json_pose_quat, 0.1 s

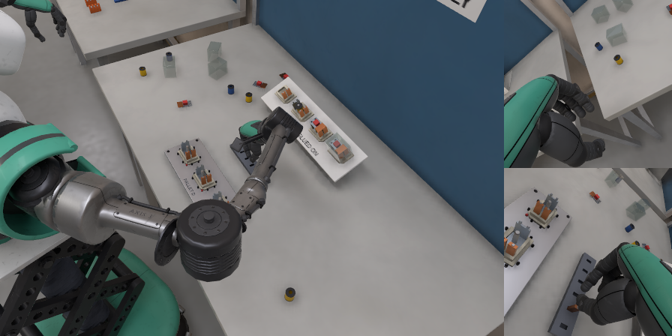R 481 -294 82, 0 1 -100, 33 94 1, 0, tips 15 37 123, 16 57 124, 6 43 73, -10 40 65, -21 39 59. L 377 412 185, 1 0 -100, -97 26 -1, 39, tips 15 -20 124, 21 -74 125, 4 -74 125, -12 -75 122, -28 -77 109. Base. Camera -35 -720 846, 49 40 -77, 65 -76 2
{"right": {"position": [0.481, -0.294, 0.082], "rotation": [0.001, 0.167, 0.986, 0.003], "gripper": 0.000, "thumb": [0.015, 0.037, 0.123], "index": [0.016, 0.057, 0.124], "middle": [0.006, 0.043, 0.073], "ring": [-0.010, 0.040, 0.065], "little": [-0.021, 0.039, 0.059]}, "left": {"position": [0.377, 0.412, 0.185], "rotation": [0.003, -0.608, 0.794, -0.001], "gripper": 0.039, "thumb": [0.015, -0.020, 0.124], "index": [0.021, -0.074, 0.125], "middle": [0.004, -0.074, 0.125], "ring": [-0.012, -0.075, 0.122], "little": [-0.028, -0.077, 0.109]}, "base": [0.000, 0.000, 0.000]}

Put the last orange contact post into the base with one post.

{"right": {"position": [0.494, -0.302, 0.067], "rotation": [0.002, 0.166, 0.986, 0.000], "gripper": 0.004, "thumb": [0.015, 0.033, 0.124], "index": [0.016, 0.060, 0.125], "middle": [0.006, 0.044, 0.074], "ring": [-0.010, 0.040, 0.067], "little": [-0.021, 0.039, 0.060]}, "left": {"position": [0.376, 0.412, 0.186], "gripper": 0.040, "thumb": [0.015, -0.019, 0.124], "middle": [0.004, -0.075, 0.125], "little": [-0.027, -0.077, 0.109]}}
